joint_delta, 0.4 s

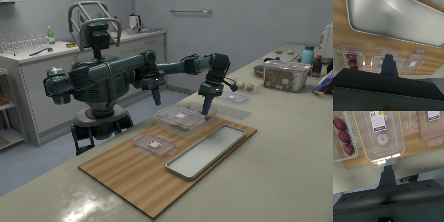R joints 109 -12 -82 85 -86 93 78, 349 172 104, 23 9 -97, 35 -94 0, 0. L joints 103 36 -85 53 106 -105 -137, 571 276 116, -7 -24 -97, 37 -91 20, 0. Torso joints 248. Base. Camera 1386 -315 569, -81 42 -41, 47 88 -4

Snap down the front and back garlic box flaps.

R493491504466525516477501 L488460507447508493493501 B500500500
